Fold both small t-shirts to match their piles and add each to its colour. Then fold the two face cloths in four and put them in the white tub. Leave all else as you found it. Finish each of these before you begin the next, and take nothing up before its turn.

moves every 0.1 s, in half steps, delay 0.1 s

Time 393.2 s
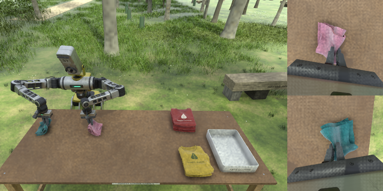C533 R315743518494600500400494498009e257679556 L406742520506600501400506498009e462687561

R488440498500496494500 L513440500500504506500
R494440500499490496500 L507440498499508504500
R496442499499482497500 L503442499499518504500
R498446499499472497500e498480512 L503448499499528504500
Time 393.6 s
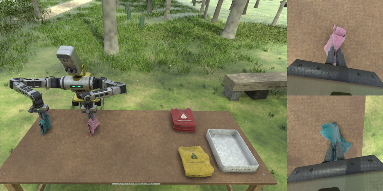C533 R313728518498600499401498488009e255676559 L408728520502600500400502508009e463683563

R501454498499466497500 L503456499497534503500
R499462497496466499500 L501460498497534501500
R499466497496466499500 L500464500497534501500
R501468498498466499500 L498470499497536501500e497486503
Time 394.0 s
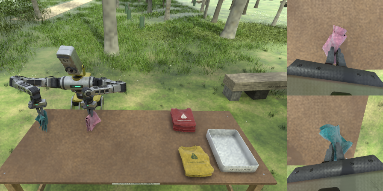C533 R312720517500600497407499464009e254673561 L408720520500600498405501532009e463681564

R503472499497466501500 L501474498496536499500
R503476499497466501500 L499474497496534499500
R504476499497466501500 L496476499496534499500
R506478500497466501500 L496478501499534497500
